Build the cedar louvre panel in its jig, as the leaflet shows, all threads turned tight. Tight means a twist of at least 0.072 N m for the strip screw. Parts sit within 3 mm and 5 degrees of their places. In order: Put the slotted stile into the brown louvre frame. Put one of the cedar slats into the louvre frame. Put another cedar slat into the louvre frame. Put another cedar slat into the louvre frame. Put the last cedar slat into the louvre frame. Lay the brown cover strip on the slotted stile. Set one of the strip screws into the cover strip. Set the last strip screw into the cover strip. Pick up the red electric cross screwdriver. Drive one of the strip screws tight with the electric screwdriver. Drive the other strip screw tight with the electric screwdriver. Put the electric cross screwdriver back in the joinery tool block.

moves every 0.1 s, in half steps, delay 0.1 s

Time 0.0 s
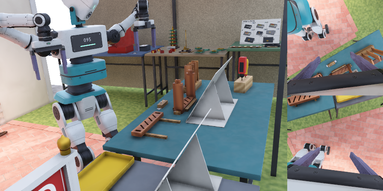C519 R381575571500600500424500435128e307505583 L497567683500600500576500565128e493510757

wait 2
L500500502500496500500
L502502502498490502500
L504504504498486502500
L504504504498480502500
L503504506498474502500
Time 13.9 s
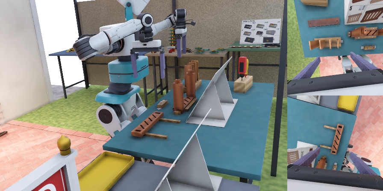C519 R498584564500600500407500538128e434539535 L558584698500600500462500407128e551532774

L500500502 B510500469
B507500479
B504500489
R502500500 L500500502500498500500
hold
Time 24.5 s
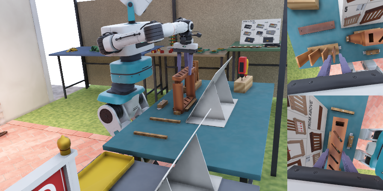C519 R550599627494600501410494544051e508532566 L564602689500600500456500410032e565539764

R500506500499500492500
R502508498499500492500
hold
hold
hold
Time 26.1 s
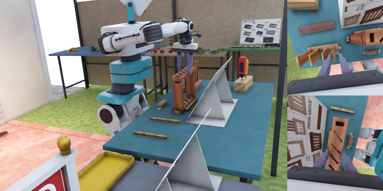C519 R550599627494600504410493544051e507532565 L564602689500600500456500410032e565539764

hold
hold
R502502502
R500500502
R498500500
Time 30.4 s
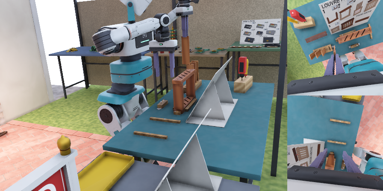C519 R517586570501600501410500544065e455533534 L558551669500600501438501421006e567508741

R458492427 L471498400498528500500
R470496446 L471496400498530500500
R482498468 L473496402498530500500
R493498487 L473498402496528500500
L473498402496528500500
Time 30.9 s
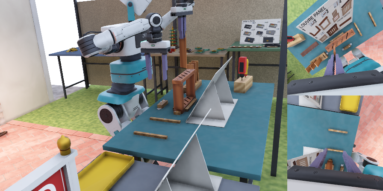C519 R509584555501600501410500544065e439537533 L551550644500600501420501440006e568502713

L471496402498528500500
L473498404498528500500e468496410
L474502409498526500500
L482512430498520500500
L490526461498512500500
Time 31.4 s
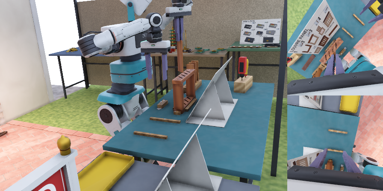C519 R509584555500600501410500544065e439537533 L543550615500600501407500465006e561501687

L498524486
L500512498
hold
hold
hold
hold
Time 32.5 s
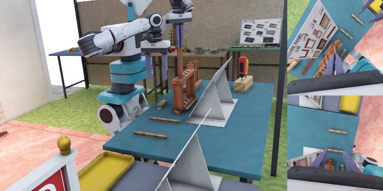C519 R509584555500600501410500544065e439537533 L543559612499600500405499468006e562505683

L500574500
L500586500
L500590500
L500590500
L500588500
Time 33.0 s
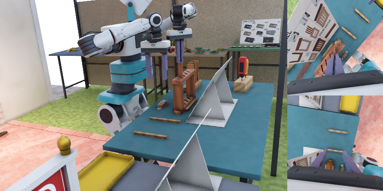C519 R509584555500600501410500544065e439537533 L542581612499600500405499468006e567514683

L498574500
L498558500
L500542500
L500526500e502506500
L500514502e500498500
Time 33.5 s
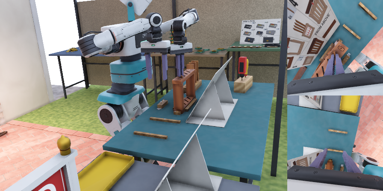C519 R509584555500600501410500544065e439537533 L542597612499600500405499468006e570522681

hold
L500500500
hold
L500500500500500500526
hold
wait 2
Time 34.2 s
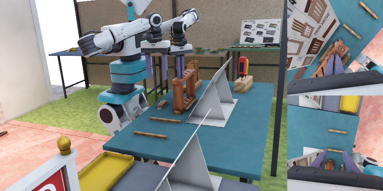C519 R509584555500600501410500544065e439537533 L542599612499600500405499468006e570522681

hold
hold
L500496500
L500478502
L503460510500498500500
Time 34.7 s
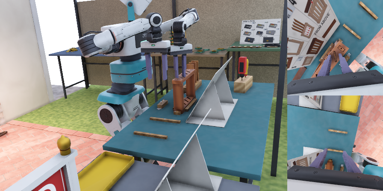C519 R509584555500600501410500544065e439537533 L542598612499600500405499468032e570522681

L514458538500490500500
L524468571500482500500
L530486590500478500500
L531498598500476500500
L533504602502474500500
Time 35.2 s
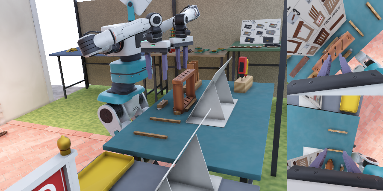C519 R509584555500600501410500544065e439537533 L548590628500600499411499455032e574517696

L533506602502474500500
L533506602502474500500
L533504602502474500500e494506608
L533504602504474500500
L533504602504474500500
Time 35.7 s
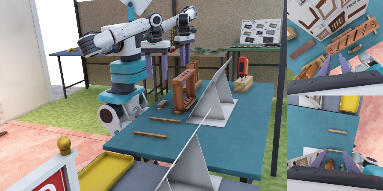C519 R509584555500600501410500544065e439537533 L556591657500600499425499434032e576519727

L535506603502474500500
L535506605502474500500
L535504605502474500500
L533504602502476498500
L530508594504478498500
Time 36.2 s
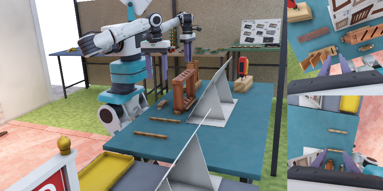C519 R509584555500600501410500544065e439537533 L565592685500600498443498418032e567528758

L527512582504480500500
L520522557502486500500
L512532534502492498500
L506536515502496498500
L502534504502498500500
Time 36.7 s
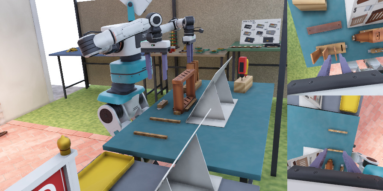C519 R509584555500600501410500544065e439537533 L570598701500600499455499411032e555539774

L500522500
hold
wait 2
L500498500500500500468
hold
L500500500
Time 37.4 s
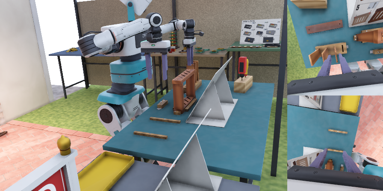C519 R509584555500600501410500544065e439537533 L570602701500600500456500410032e554540775

hold
hold
hold
hold
hold
L500490500
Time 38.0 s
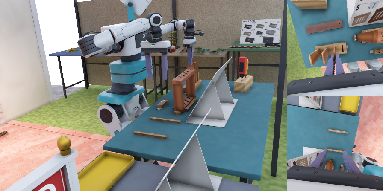C519 R509584555500600501410500544065e439537533 L570602701500600500456500410006e554540775

L500470500
L500452500
L500444500e502480496
L500432500e505474492
L500414500e507470489
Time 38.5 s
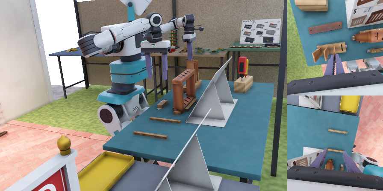C519 R509584555500600501410500544065e439537533 L570592701500600500456500410006e555538774

L500404500
L500400500
L498398496500502500500
L495400487500504500500
L490416465502510500500e517438456
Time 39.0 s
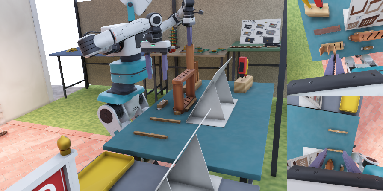C519 R509584555500600501410500544065e440537533 L570566701500600499455500411006e557528769

L481440433502518500500
L476466411500524500500
L473486402500528500500
L471496400498528500500
L469498400498528502500e517460417
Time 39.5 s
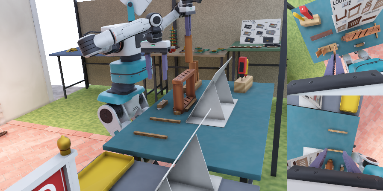C519 R509584555500600501410500544065e440537533 L565551683500600501440501420006e564512751

L469496400498528502500
L471496398498528500500
L471498398498530500500
L471498400498528500500
L471496400496528500500e492482407
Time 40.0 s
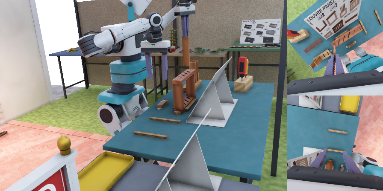C519 R509584555500600501410500544065e440537533 L557550655500600501420501440006e568503725

L471496400498528500500e486486406
L473500402498528500500e482492405
L474504407498526500500
L480512427498520500500
L489524458496512500500
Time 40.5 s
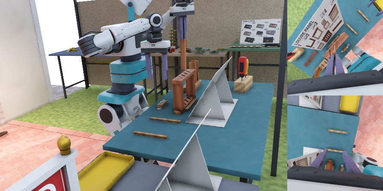C519 R509584555500600501410500544065e440537533 L549550627500600501407500463006e564500698

L498524484
L500512498
L500502500500500500500
L500500500
hold
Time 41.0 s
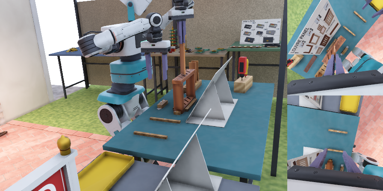C519 R509584555500600501410500544065e440537533 L547554622500600499405500468006e564501694

hold
L500510502
L500518502
L502526500500500502500
L502536500
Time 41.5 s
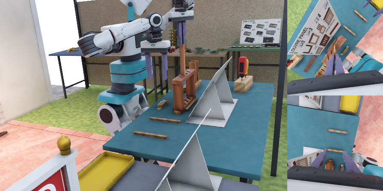C519 R509584555500600501410500544065e439537533 L547557622500600500405500468006e565502694

L500556500
L500574500
L500586500
L500590500
L500590500
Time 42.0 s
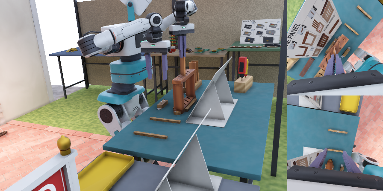C519 R509584555500600501410500544065e439537533 L548573622500600500405500468006e569509694

L500588500e513530493
L498574500
L498558500
L500542500
L500526500
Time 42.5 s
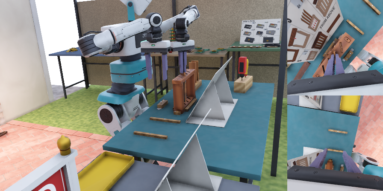C519 R509584555500600501410500544065e439537533 L547595622500600500405500468006e573518692

L500512500
L500504500
hold
hold
L500500500500500500526
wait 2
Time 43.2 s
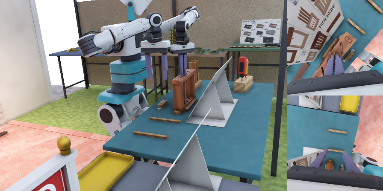C519 R509584555500600501410500544065e439537533 L547599622500600500405500468006e573520692

hold
hold
hold
L500496500
L500478502
L503458510500498500500
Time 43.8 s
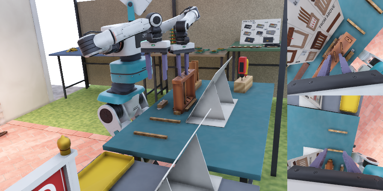C519 R509584555500600501410500544065e439537533 L547598622500600500405500468032e573519692

L513458542500490500500
L524470573500482500500
L532488592500478500500
L533500600502476500500
L533504604502474500500
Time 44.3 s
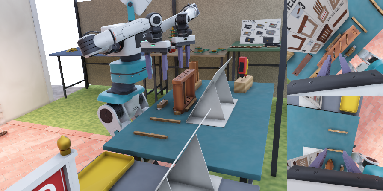C519 R509584555500600501410500544065e439537533 L552590636500600499410500457032e575516708

L535504605502474500500e495508612
L535504605502474500500e487514611
L533504604502474500500e479522610
L535506605502474500500e472528610
L535506605502474500500e464536607
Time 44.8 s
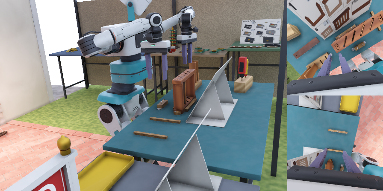C519 R509584555500600501410500544065e439537533 L561591665500600499423499436032e573520740

L535504605502476500500e456544602
L535504605504476500500e451550595
L535504605504474500500e444552586
L535506603502474500500e439554576
L533506596502476500500
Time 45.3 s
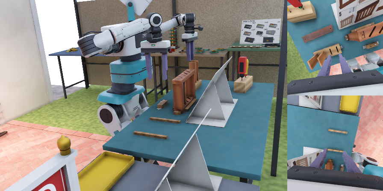C519 R509584555500600501410500544065e439537533 L570592694500600499441499419032e559533769

L530510588504480498500
L521522561504486498500
L512532534502492500500
L506536517502496500500
L503536506
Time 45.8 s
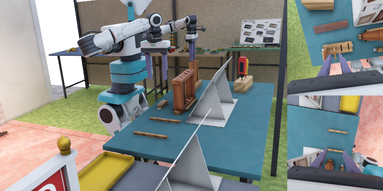C519 R509584555500600501410500544065e439537533 L576596712500600499455499411032e546544781

L502522500
L500506500
hold
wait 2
L500500500500500500468
hold
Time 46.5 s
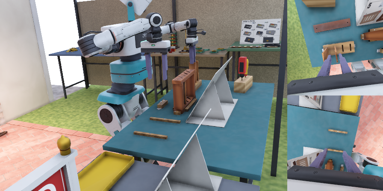C519 R509584555500600501410500544065e439537533 L576602714500600500456500410032e545545781

hold
hold
hold
hold
L500488500
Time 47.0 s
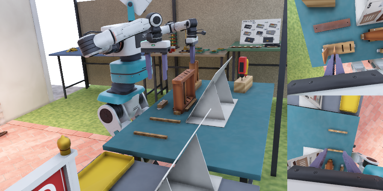C519 R509584555500600501410500544065e439537533 L576602714500600500456500410006e545545781

L500468500
L500450500
L500442500
L500428498
L500410498
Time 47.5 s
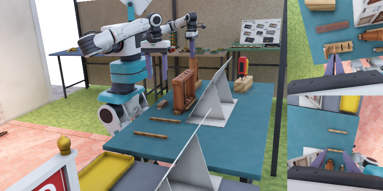C519 R509584555500600501410500544065e439537533 L576590714500600500456500410006e547544781

L497402490500504500500
L491404471500508500500e532446467
L484420446502514500500e537430456
L477442421502522500500e541428444
L470460406500526500500e540432434
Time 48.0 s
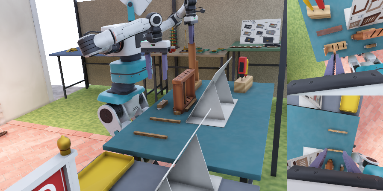C519 R509584555500600501410500544065e440537533 L574567707500600500450500413006e555531773

L469468402498526502500e536438428
L469472400498528502500e531440423
L471474398498528500500e528444417
L471474398498528500500e522448412
L469474400498528502500e516452409
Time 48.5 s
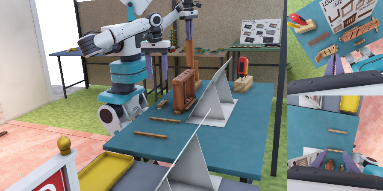C519 R509584555500600501410500544065e440537533 L566557678500600501428501431006e565513751

L469472400498528502500
L471472398498528500500
L471472398498528500500
L469474400498526500500
L470484406498526500500
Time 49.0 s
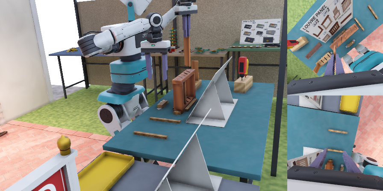C519 R509584555500600501410500544065e440537533 L557549649500600501412500453006e567501724

L474504412498524500500e487490418
L481524433498518500500
L492536467498510500500
L499532490
hold
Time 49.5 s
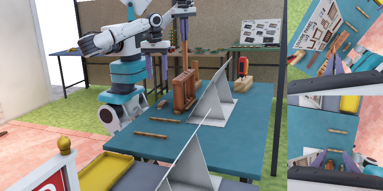C519 R509584555500600501410500544065e439537533 L552553632500600501405500468006e566500704

hold
hold
hold
hold
L500510502
L500520502
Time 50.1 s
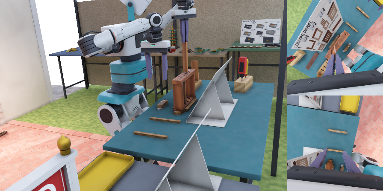C519 R509584555500600501410500544065e439537533 L552554632500600500405500468006e566501704

L502528502
L502536500
L500556500
L498574500
L500584500
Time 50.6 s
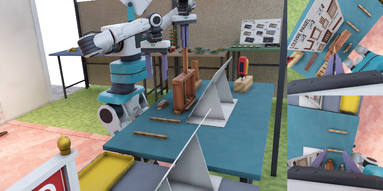C519 R509584555500600501410500544065e439537533 L553564632500600500405500468006e569504705

L500588500e516530500
L500590500e515530496
L500588500e515532494
L500576500
L500560500
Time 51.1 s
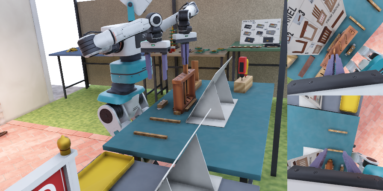C519 R509584555500600501410500544065e439537533 L553588632500600500405500468006e574513704

L498542500
L500526500
L500512500
hold
hold
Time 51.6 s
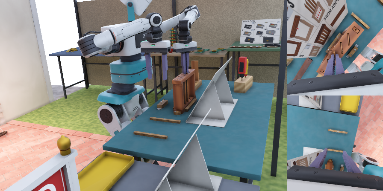C519 R509584555500600501410500544065e439537533 L552599632500600500405500468006e576518703

L500500500500500500526
hold
hold
hold
hold
hold
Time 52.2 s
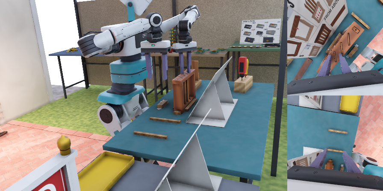C519 R509584555500600501410500544065e440537533 L552599632500600500405500468032e575518703

L500496500
L500480502
L503462508
L512460534500492500500
L521468563500484500500
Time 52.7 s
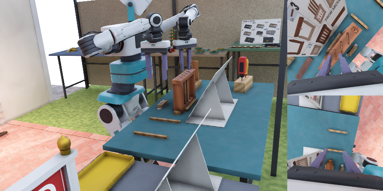C519 R509584555500600501410500544065e440537533 L553593634500600500406500467032e575516704

L527482584500480500500
L530496592500478500500
L531504596502476500500e493508600
L533506596502476500500e486512603
L531504596502478500500
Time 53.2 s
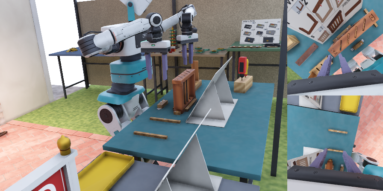C519 R509584555500600501410500544065e439537533 L561590658500600499414500448032e575516729

L531504596502478500500
L533504596502476500500
L533504596502476500500
L533504596502478500500
L531504596502478500500
